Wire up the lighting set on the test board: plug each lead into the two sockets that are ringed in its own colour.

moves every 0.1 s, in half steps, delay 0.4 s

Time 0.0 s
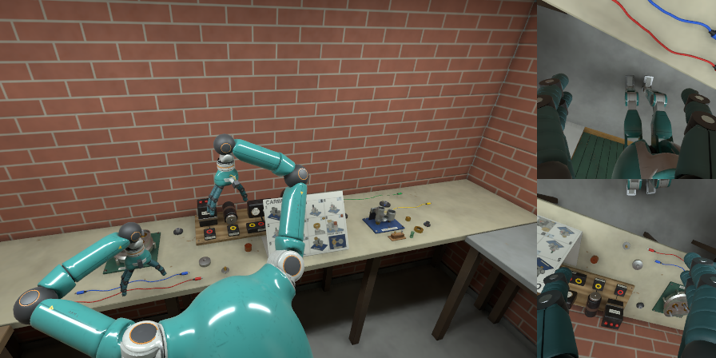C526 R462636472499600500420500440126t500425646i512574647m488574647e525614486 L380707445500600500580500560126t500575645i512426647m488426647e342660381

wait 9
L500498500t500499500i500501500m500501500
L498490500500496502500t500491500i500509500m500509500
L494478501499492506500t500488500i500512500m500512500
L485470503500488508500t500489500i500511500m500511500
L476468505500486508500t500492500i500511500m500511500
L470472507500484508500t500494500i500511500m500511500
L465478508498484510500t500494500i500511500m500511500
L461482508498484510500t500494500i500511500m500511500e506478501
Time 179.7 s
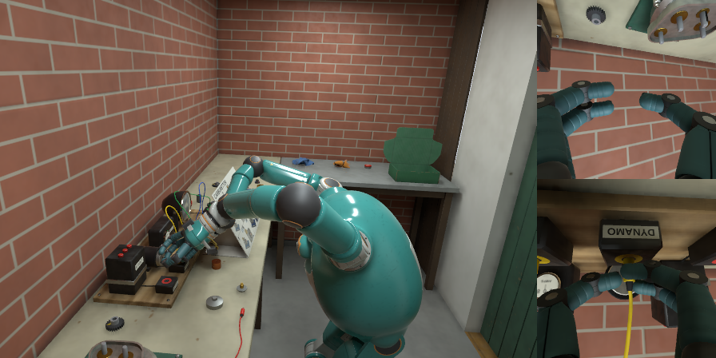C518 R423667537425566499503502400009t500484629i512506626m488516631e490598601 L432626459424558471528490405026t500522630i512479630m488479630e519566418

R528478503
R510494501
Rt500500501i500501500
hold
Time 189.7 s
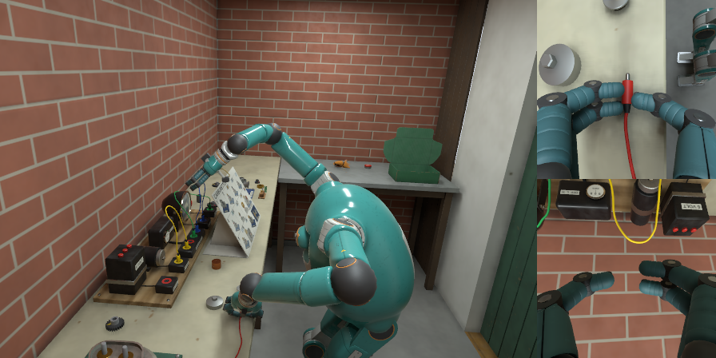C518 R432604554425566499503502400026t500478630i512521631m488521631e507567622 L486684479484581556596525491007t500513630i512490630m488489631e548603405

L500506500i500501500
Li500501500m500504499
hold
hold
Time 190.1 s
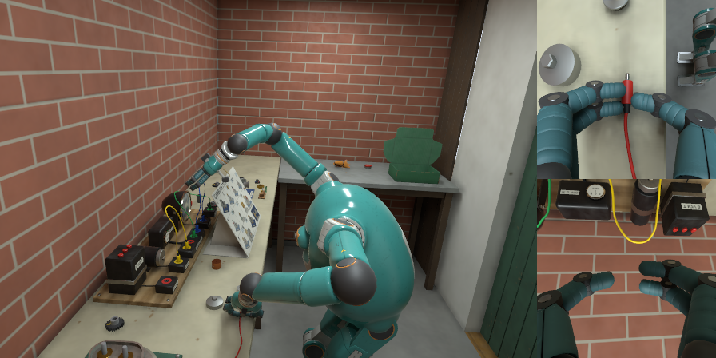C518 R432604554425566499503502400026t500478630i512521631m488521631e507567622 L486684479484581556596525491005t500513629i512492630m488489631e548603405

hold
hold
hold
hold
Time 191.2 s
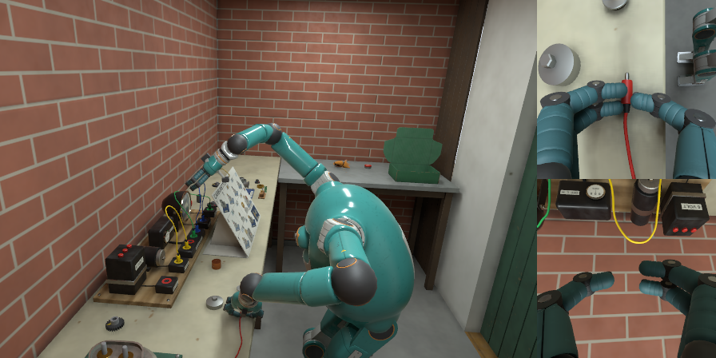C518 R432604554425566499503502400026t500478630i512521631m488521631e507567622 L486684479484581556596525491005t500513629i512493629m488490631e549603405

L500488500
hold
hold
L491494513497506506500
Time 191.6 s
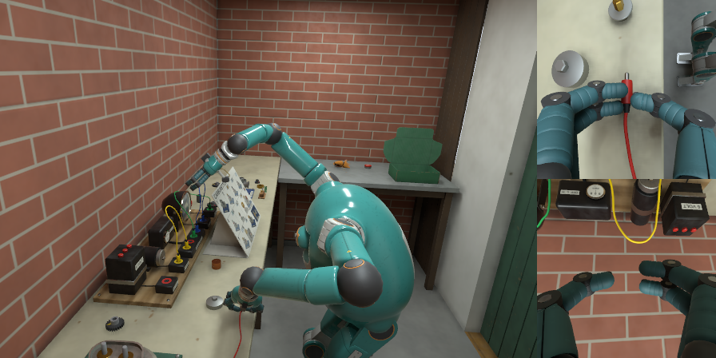C518 R432603554425566499503502400026t500478630i512521631m488521631e507567622 L486679479484581556596525491004t500513630i512493629m488490631e552603405

L481486526492514515500i500499500
L472478537490520519500t500498499
L467472546488524523500
L463472548487524526500
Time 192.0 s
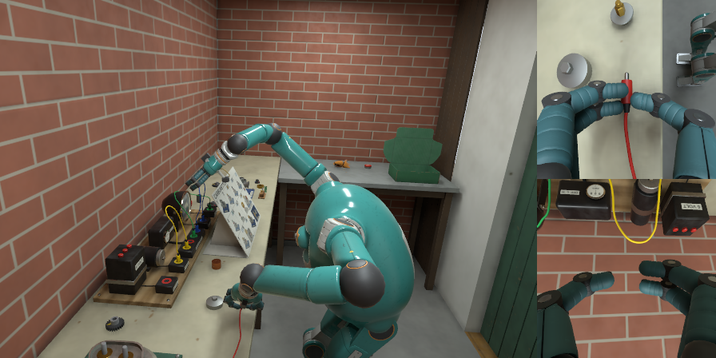C518 R432604554425566499503502400026t500478630i512521631m488521631e507567622 L486677479484581556596525491004t500513630i512494629m488489631e553603405

L463472550487524526500
L465472550489526525500
L465470550489526525500t500497498i500501500
L465472548489526527500
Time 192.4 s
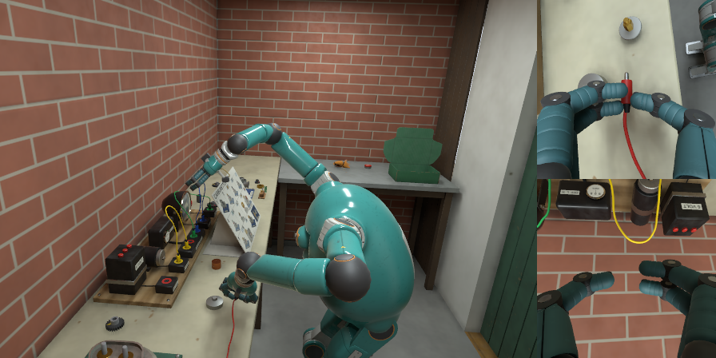C518 R432604554425566499503502400026t500478630i512521631m488521631e507567622 L480672488480582553588539474004t500513630i512493629m488490631e541599407

L465472548487524528500
L465472548487524526500
L465472550489524525500
L465474550489526525500t500498499
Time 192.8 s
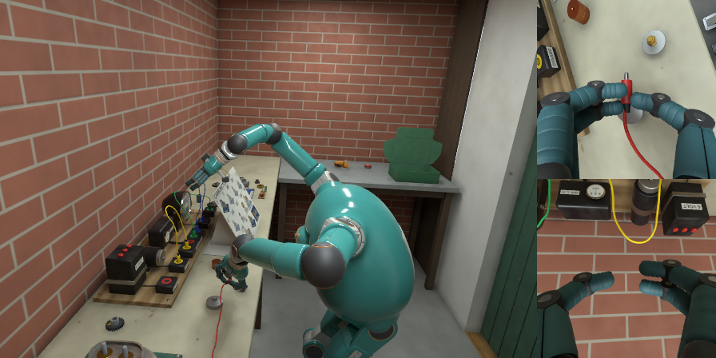C518 R432603554425566499503502400026t500478630i512521631m488521631e507567622 L472666499474583550573551454004t500513630i512493629m488490631e528595412

L465472550487526526500i500499501
L465472550487524526500
L465474550489524525500
L465476550489526525500
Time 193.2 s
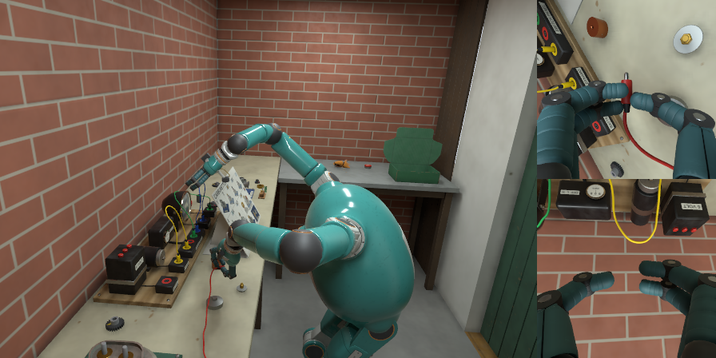C518 R432604554425566499503502400026t500478630i512521631m488521631e507567622 L464660510467581548552558437004t500513630i512494629m488490631e517591419

L465476550489526525500m500503498
L465476552487526526500e464480544
L465476552487524528500e467480546
L465478552489524527500e469486546
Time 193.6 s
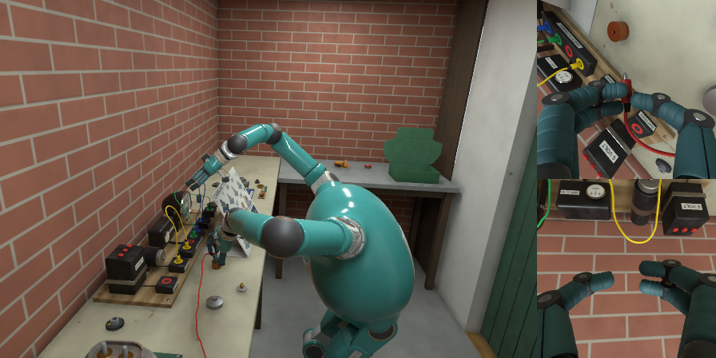C518 R432603554425566499503502400026t500478630i512521631m488521631e507567622 L457654521461579547527559424004t500513630i512493630m488490631e508587428

L465482554489526525500e471484547
L466484556489526525500e481452568
L466484556489524525500e493428583
L467486554487524526500e497432587
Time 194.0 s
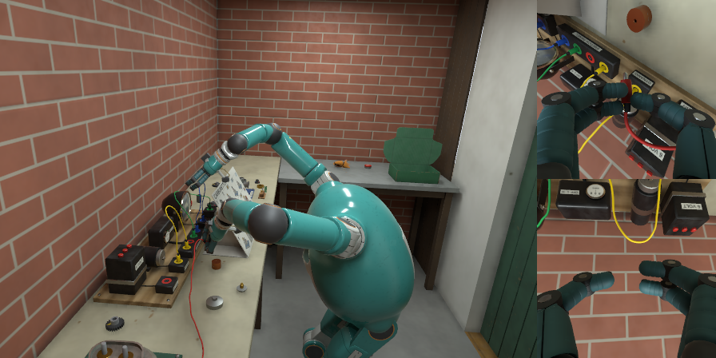C518 R432603554425566499503502400026t500478630i512521631m488521631e507567622 L450650531455576548504555417004t500513630i512493630m488490631e502584435

L465492554487524526500e492454581
L465498554489524525500e485478572
L466502556489526525500e480496562
L468508556487526526500e476510555
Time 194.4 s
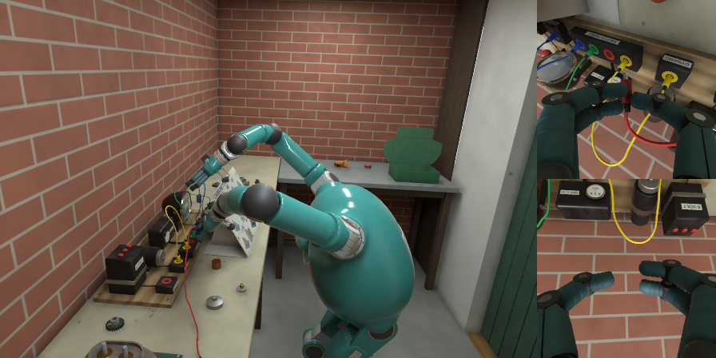C518 R432603554425566499503502400026t500478630i512521631m488521631e507567622 L442645545450570551474544414004t500513630i512493630m488490631e498572454

L468516556487524526500e471520551
L469524553489524527500e471526547
L471532549489524525500e472530543
L474542543489524525500e469542533
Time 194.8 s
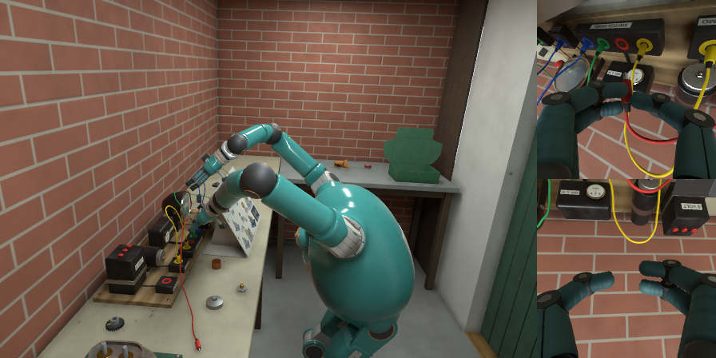C518 R432604554425566499503502400026t500478630i512521631m488521631e506568622 L435645557448565555451529418004t500513630i512493630m488490631e495569469

L478544540489524525500e466554522
L485540530490520521500
L490528517494514515500
L497514506
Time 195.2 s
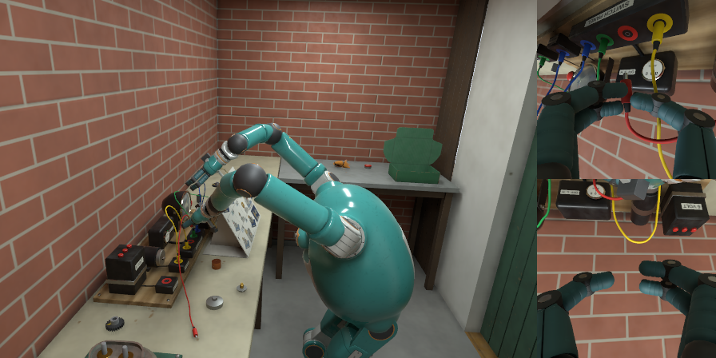C518 R432604554425566499503502400026t500478630i512521631m488521631e507567622 L428651568446561559433511427004t500513630i512493630m488490631e488576479

L500504502
L500500500500500500500
hold
hold
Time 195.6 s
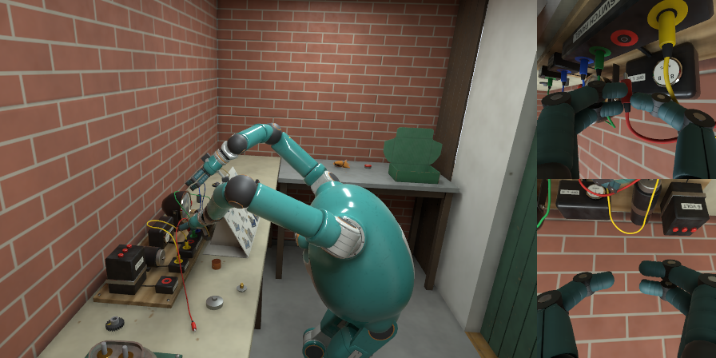C518 R432604554425566499503502400026t500478630i512521631m488521631e507567622 L426659574446557562423497436004t500513630i512493630m488490631e484584481

hold
hold
hold
L506518499488500505500
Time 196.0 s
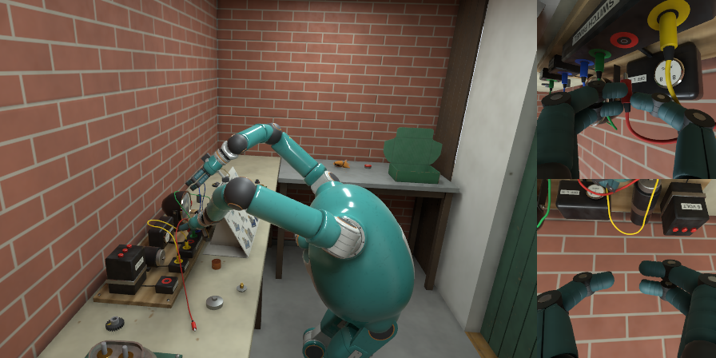C518 R432604554425566499503502400026t500478630i512521631m488521631e507567622 L426659574446557562423497436004t500513630i512493630m488490631e484584481

L510534499479500508500
L510536501485500506500
L504526500494500503500
L502522498
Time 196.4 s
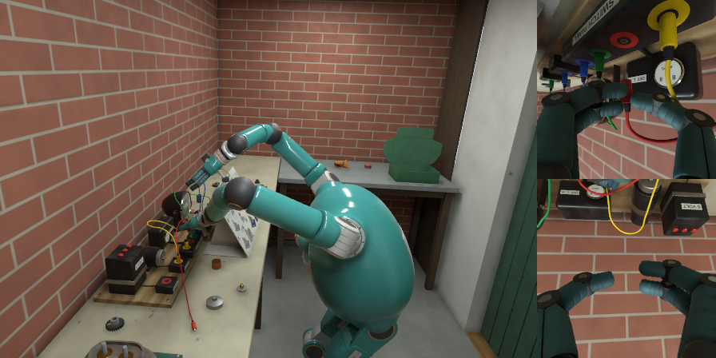C518 R432604554425566499503502400026t500478630i512521631m488521631e507567622 L426659574446557562423496436004t500513630i512493630m488490631e484584482

L502518498
L502516500m500503499
L502514502
hold
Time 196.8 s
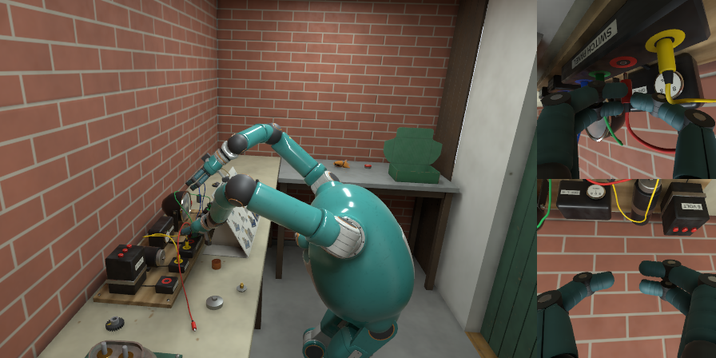C518 R432604554425566499503502400026t500478630i512521631m488521631e507567622 L427665573443560556423486437004t500513630i512493630m488490631e484585486

hold
hold
hold
L504500500
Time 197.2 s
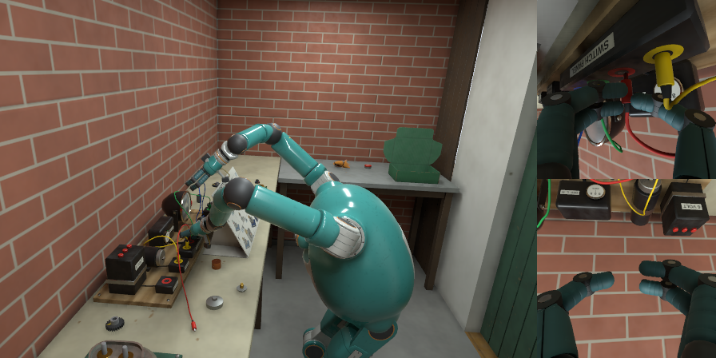C518 R432604554425566499503502400026t500478630i512521631m488521631e507567622 L426668573443560556423486438005t500513630i512493630m488490631e483587486

L504496502
L505494506
L507496507
L507500505
hold
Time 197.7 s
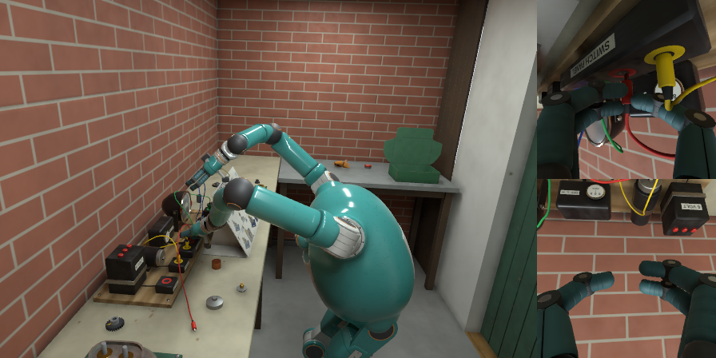C518 R432604554425566499503502400026t500478630i512521631m488521631e507567622 L427668573444560556423486438005t500513630i512493630m488490631e483586486

hold
hold
hold
hold
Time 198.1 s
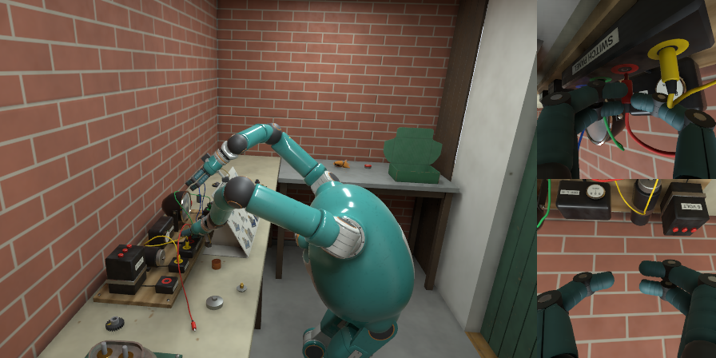C518 R432604554425566499503502400026t500478630i512521631m488521631e507567622 L427667574444560556423486438005t500513630i512493630m488490631e483585486

L506500499
L508500497
L508502497
hold
L506506499
L504506500
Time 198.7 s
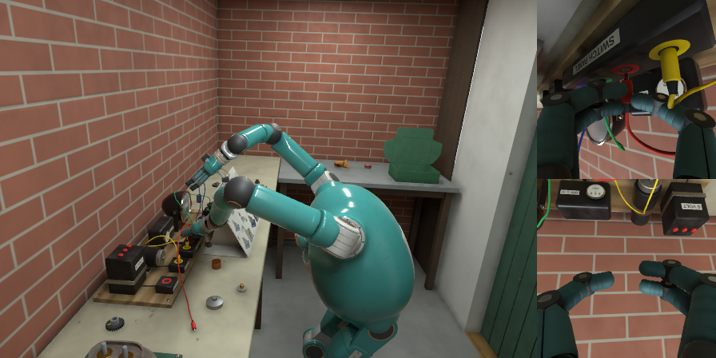C518 R432604554425566499503502400026t500478630i512521631m488521631e507567622 L427667574444560556423486438005t500513630i512493630m488490631e483585486

L504506500
L504506500
L504506500
hold
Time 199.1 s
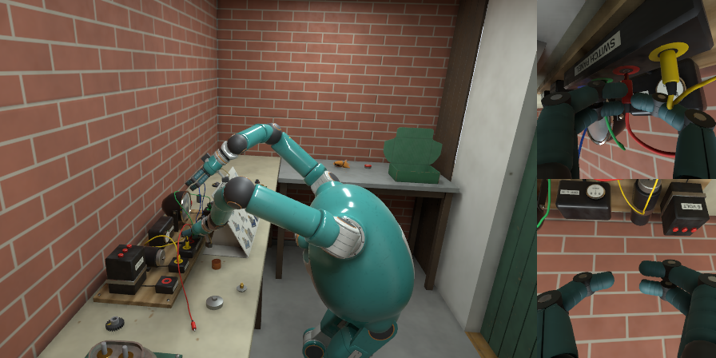C518 R432604554425566499503502400026t500478630i512521631m488521631e507567622 L428667574444560556423486438005t500513630i512493630m488490631e483586485

hold
L506504497
L506506497
L506508497
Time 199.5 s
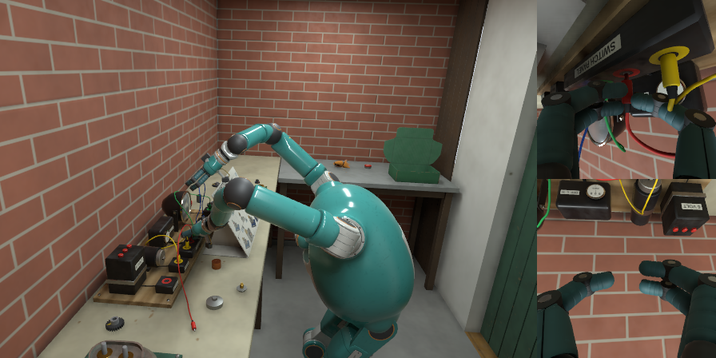C518 R432604554425566499503502400026t500478630i512521631m488521631e507567622 L428668574444560556423486438005t500513630i512493630m488490631e483586485

hold
L504508498
hold
hold
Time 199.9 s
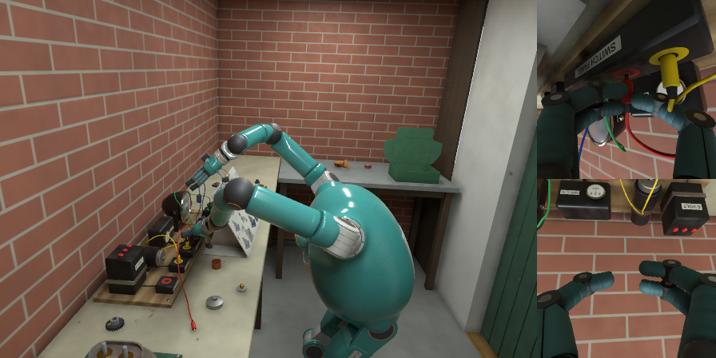C518 R432604554425566499503502400026t500478630i512521631m488521631e507567622 L428668574444560556423486438005t500513630i512493630m488490631e483586485

hold
hold
hold
hold
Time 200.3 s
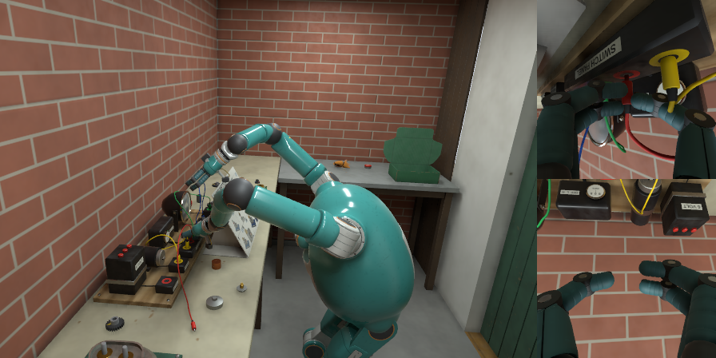C518 R432604554425566499503502400026t500478630i512521631m488521631e507567622 L428668574444560557423486438005t500513630i512493630m488490631e483587485

hold
L504506498504498496500
L504506496507498491500
L502506496509498491500
L502508496509498491500
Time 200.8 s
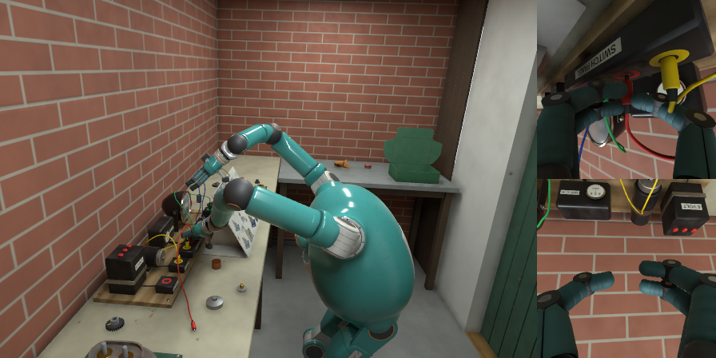C518 R432604554425566499503502400026t500478630i512521631m488521631e507567622 L428668574444560556423486438005t500513630i512493630m488490631e483587485

hold
hold
hold
hold
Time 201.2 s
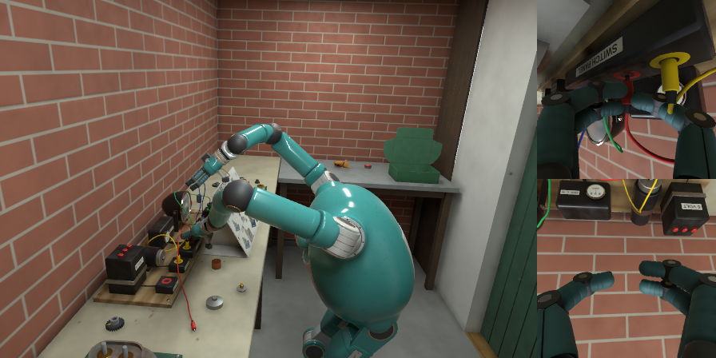C518 R432604554425566499503502400026t500478630i512521631m488521631e507567622 L428668573447561559422493437005t500513630i512493630m488490631e482588483

hold
hold
hold
hold
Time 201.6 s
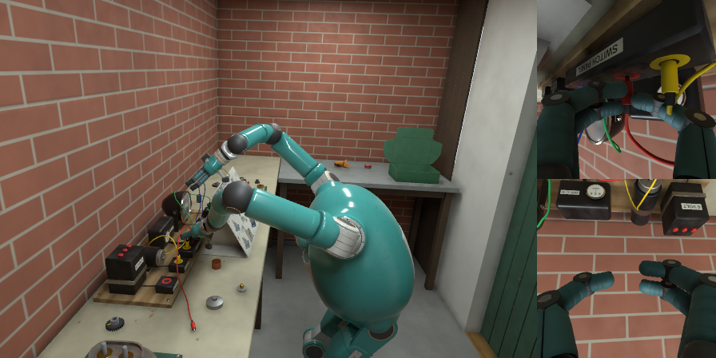C518 R432604554425566499503502400026t500478630i512521631m488521631e507567622 L428668573447561559422494437005t500513630i512493630m488490631e482588483

hold
hold
L502508498t500496498i500501499m500504498
L500510498t500493496i500503498m500506497
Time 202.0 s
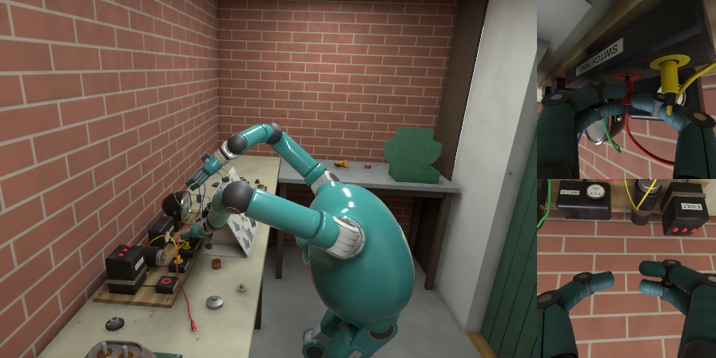C518 R432604554425566499503502400026t500478630i512521631m488521631e507567622 L428668573447561559422494437005t500513630i512493630m488490631e482588483

L502514498t500489493i500506496m500509495
L502518498i500506497m500510495
L504522498t500489493
L506524495
L506526497
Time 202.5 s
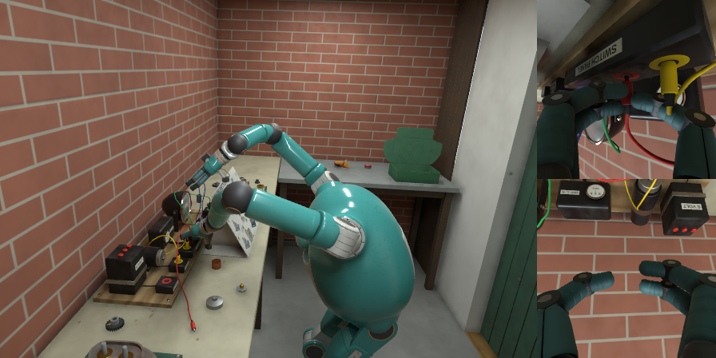C518 R432603554425566499503502400026t500478630i512521631m488521631e507567622 L428669573447560559423494437003t500513630i512496628m488489631e482589483

L504528500m500512494
L502528502
L502530500
L502532498
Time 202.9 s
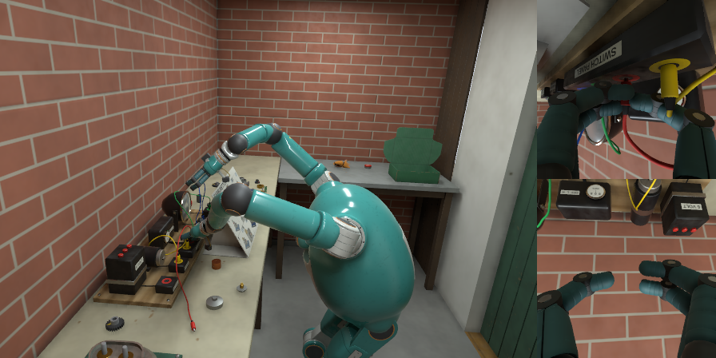C518 R432603554425566499503502400026t500478630i512521631m488521631e507567622 L428669573446560559423493437000t500512629i512500626m488489631e481590482

L504526498
hold
hold
hold
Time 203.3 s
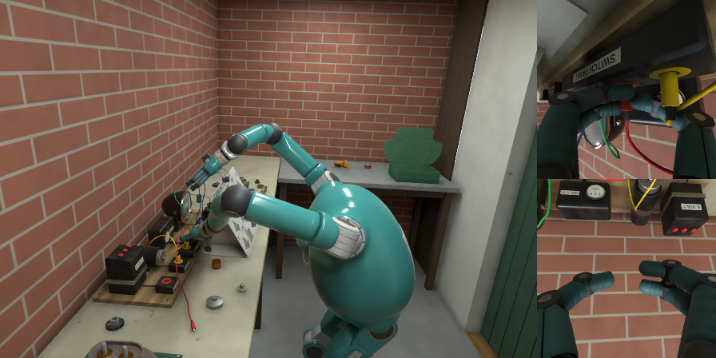C518 R432604554425566499503502400026t500478630i512521631m488521631e506567622 L427672573446560559423494437000t500512629i512500626m488489631e481592483

hold
L506516499t500489494m500511495
L504510500t500493496i500497502m500507497
L502504500t500499499i500490504m500501499
L500500502t500504500i500486504m500496500
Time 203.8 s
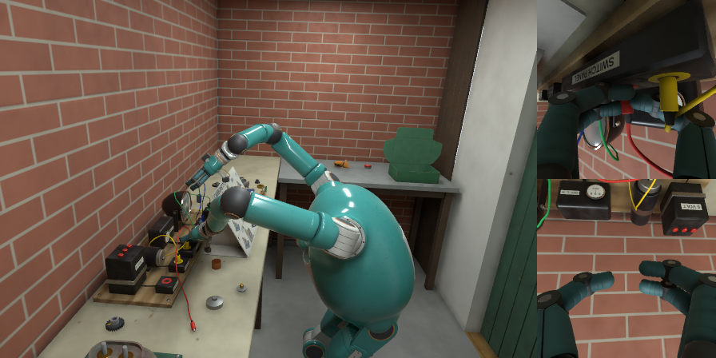C518 R432603554425566499503502400026t500478630i512521631m488521631e507567622 L427672573446560559423494437000t500512629i512500626m488489631e481592482

L500492502504498498500t500505500i500486503m500495500
L498484504506498497500t500505500i500488503
L496480504508496497500t500503500i500494501
L496480504508496497500i500499500
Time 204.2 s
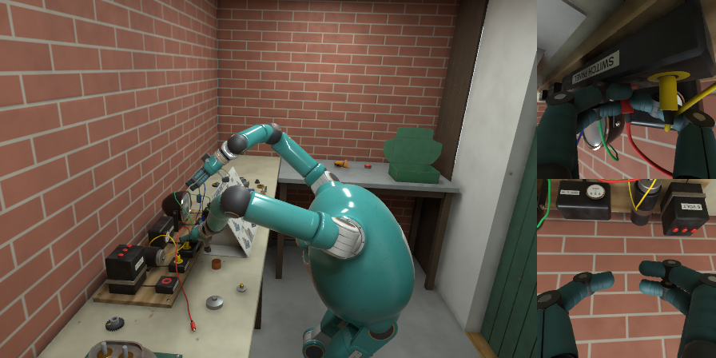C518 R432604554425566499503502400026t500478630i512521631m488521631e507567622 L427671573447561559423494437005t500513629i512494628m488488631e481591483

L498488502i500501500
Lt500499500
Li500501500
hold
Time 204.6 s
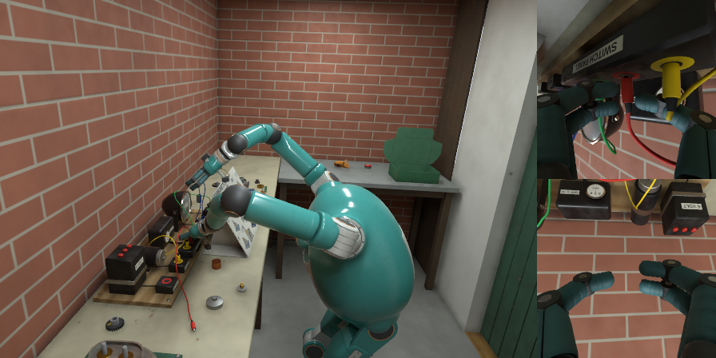C518 R432603554425566499503502400026t500478630i512521631m488521631e507567622 L426668574447559561424499435017t500518629i512483631m488484631e481590482

Lt500496500i500504500m500504500
L500502500t500495500i500505500m500505500
L498504498i500505500m500505500
Lt500502500i500505500m500505500
Li500501500m500505500
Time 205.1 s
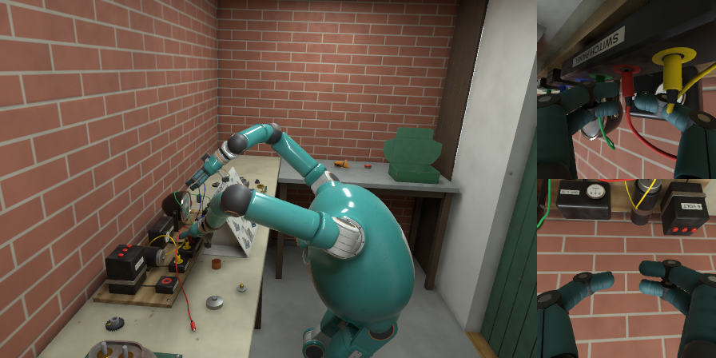C518 R432603554425566499503502400026t500478630i512521631m488521631e507567622 L426667574447559561424500435014t500516629i512485631m488485631e482590482

Li500500499m500505500
Lt500499500i500501499m500500499
Lt500494497i500506497m500503497
L500502502t500489494i500510495m500507495
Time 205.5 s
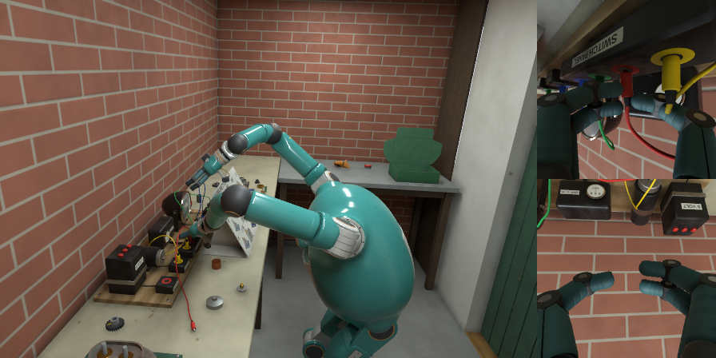C518 R432603554425566499503502400026t500478630i512521631m488521631e507567622 L426667574447559561424500435008t500514629i512489631m488490631e481590481

L500506502
L500512500
L500518500t500489494i500511494m500507496
L500524500t500488493i500512494
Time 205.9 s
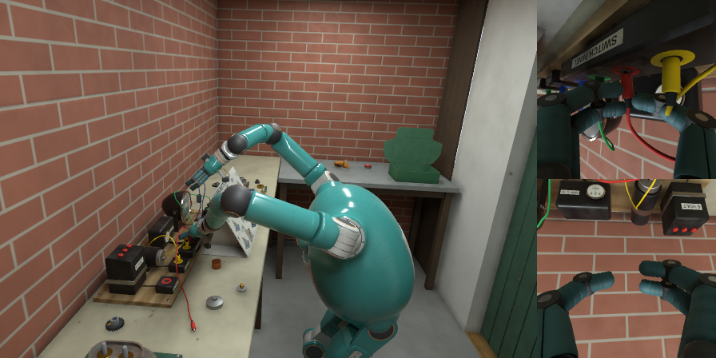C518 R432603554425566499503502400026t500478630i512521631m488521631e507567622 L426668574447559561424500435005t500514628i512489631m488494629e481590481

L500528500t500487492i500513493m500508495
L500530500t500487493
L502530498i500514493
L504532498
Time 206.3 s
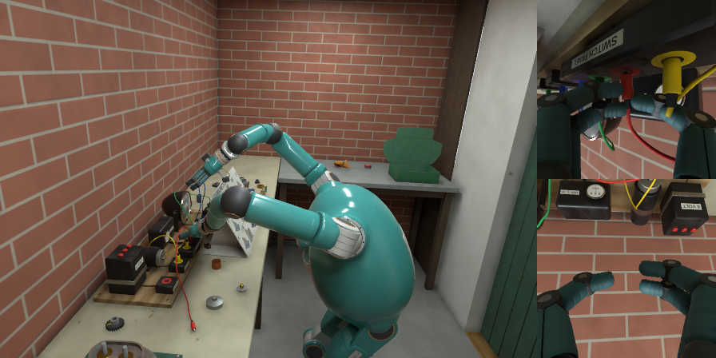C518 R432603554425566499503502400026t500478630i512521631m488521631e507567622 L426668574447558561424500435005t500513628i512488631m488495629e481592481

L502532502
L502530504
L500528504
L498526502
